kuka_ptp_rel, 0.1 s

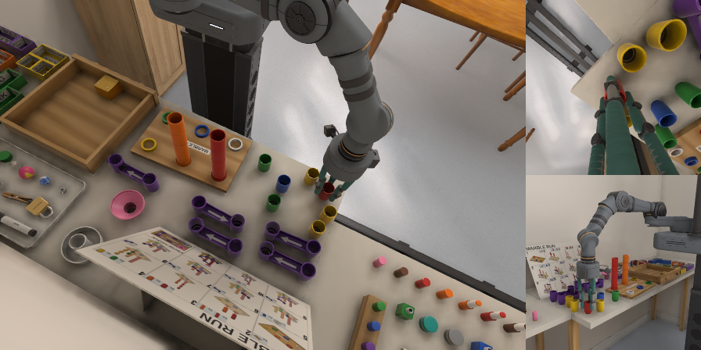R joints -16 -63 76 66 -12 44 -15, 297 496 41, 1 1 -100, 99 -11 1, 35. Torso joints 865. Base. Camera 747 394 791, -49 -9 -87, -36 93 11

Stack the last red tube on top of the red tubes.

PTP_REL {A1 0.30, A2 -0.36, A3 -2.74, A4 1.31, A5 -0.48, A6 1.74, A7 -0.46}
GRIP(29.2)
